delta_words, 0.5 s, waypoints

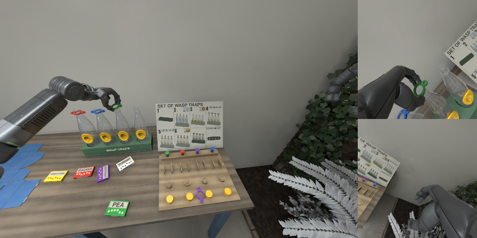R 440 162 295, 0 100 0, 9 0 100, 52, tips 15 13 124, 24 80 125, 7 80 125, -10 40 66, -21 39 59. L -325 324 554, 7 95 29, -20 30 -93, 32, tips 15 -23 124, 24 -69 125, 7 -71 125, -10 -43 56, -21 -41 51. Base. Head 0 36. Camera 643, 0 59 81, 100 0 0

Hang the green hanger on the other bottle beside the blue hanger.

R right 0 close 1t500500500i500500500m500500500r500500500l500500499 L right 2 down 6 away 7 tipnear 5 tipleft 1 close 15t501492498i499507498m500503500r500500500l500500500 B500500500 E501500
